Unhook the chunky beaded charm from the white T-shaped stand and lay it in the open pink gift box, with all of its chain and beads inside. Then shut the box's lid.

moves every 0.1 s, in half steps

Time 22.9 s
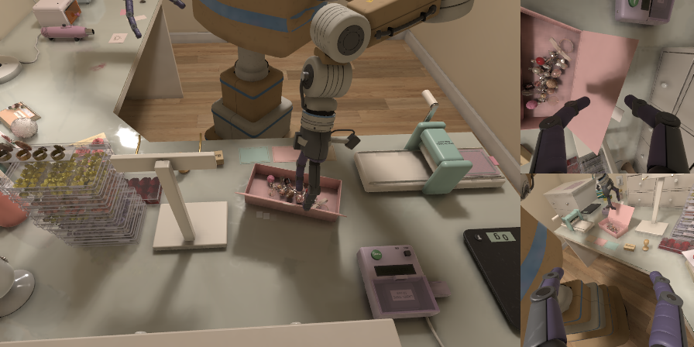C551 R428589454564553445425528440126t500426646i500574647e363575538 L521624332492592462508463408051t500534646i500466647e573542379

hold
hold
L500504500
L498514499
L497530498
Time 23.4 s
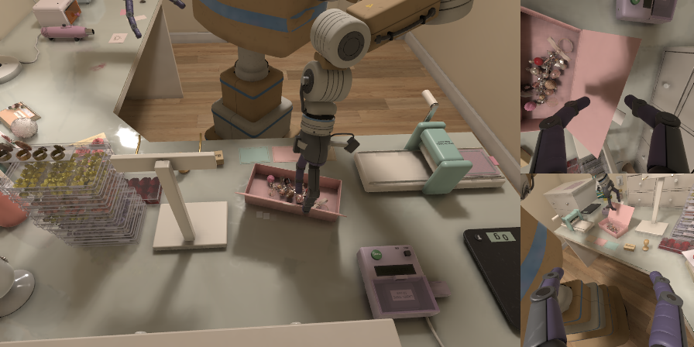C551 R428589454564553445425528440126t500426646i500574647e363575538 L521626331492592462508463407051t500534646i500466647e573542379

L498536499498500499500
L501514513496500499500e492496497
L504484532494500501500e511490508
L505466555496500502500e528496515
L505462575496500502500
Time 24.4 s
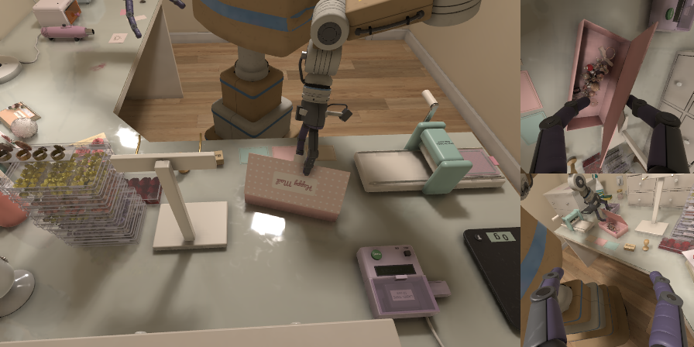C551 R428589454564553445425528440126t500426646i500574647e363575538 L525631359490588454509455411052t500534646i500466647e578544382

L509560539
L506556526497500500500
L504544515
L501532508
L502522504499500502500e496510495
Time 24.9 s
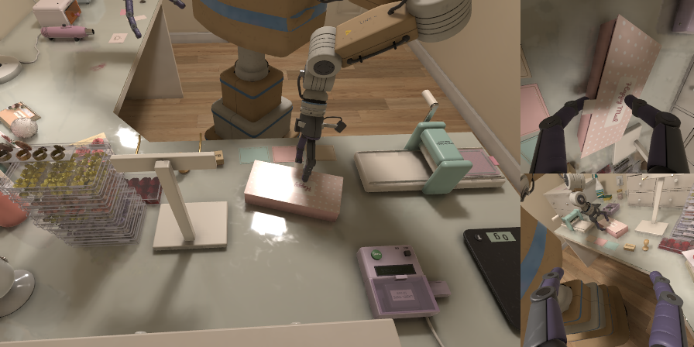C551 R428589454564553445425528440126t500426646i500574647e363575538 L526644364490588453509453412052t500534646i500466647e573549378

L500512503e494500498
L500506503e494498495
Le494494498
hold
hold
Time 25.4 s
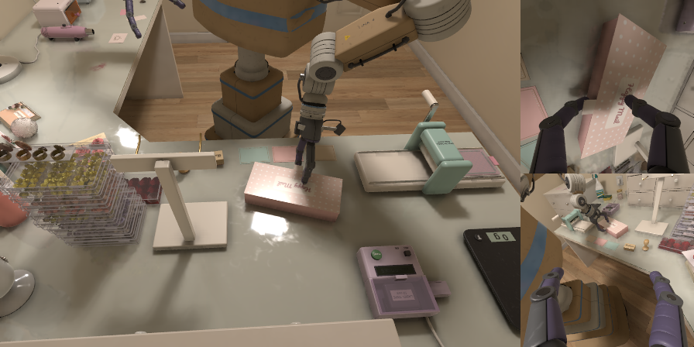C551 R428589454564553445425528440126t500426646i500574647e363575538 L526646364490587452509453412052t500534646i500466647e572548378

hold
L500500503t500506500i500494500
L503502507t500510500i500490500e489494495
L504502518e484490496
L506494526506500499500e488488496
L506472526517500497500e503468507
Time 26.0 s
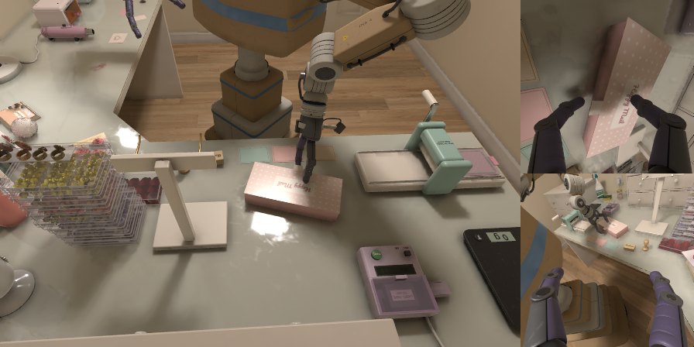C551 R428589454564553445425528440126t500426646i500574647e363575538 L527646367490588454509455411070t500544646i500457647e570547377

L506448522528500495500e518450520
L503428507529500494500
L500418493524500495500
L497412480518500496500
L495416476512500497500
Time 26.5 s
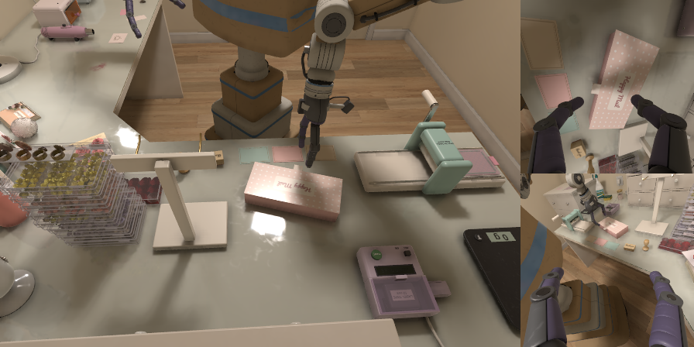C551 R428589454564553445425528440126t500426646i500574647e363575538 L527629368493596474507475404071t500544646i500456647e578534384

L495434479507500497500
L497458488504500498500
L499478494
hold
hold
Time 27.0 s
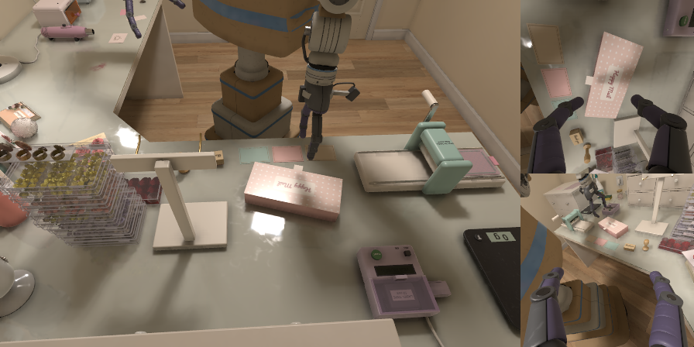C551 R428589454564553445425528440126t500426646i500574647e363575538 L526619365495597478507478403071t500544646i500456647e578528387

hold
hold
L502498501
hold
hold
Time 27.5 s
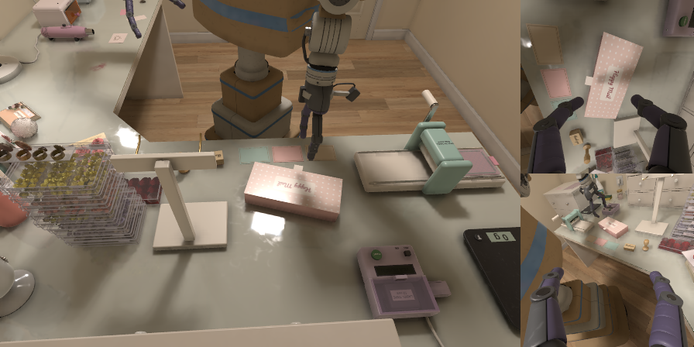C551 R428589454564553445425528440126t500426646i500574647e363575538 L526619365495597478507478403071t500544646i500456647e578529387

hold
hold
hold
hold
hold
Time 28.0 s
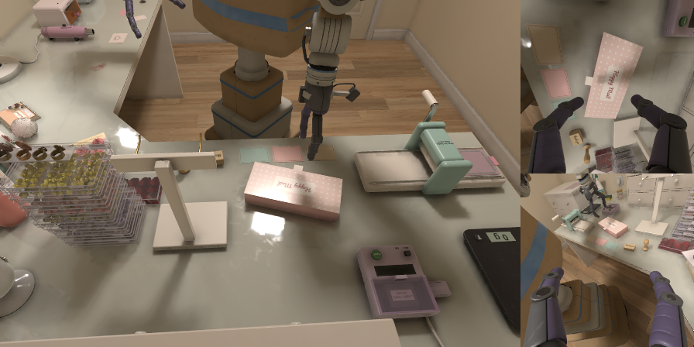C551 R428589454564553445425528440126t500426646i500574647e363575538 L526619365495597478507478403071t500544646i500456647e578529387

done
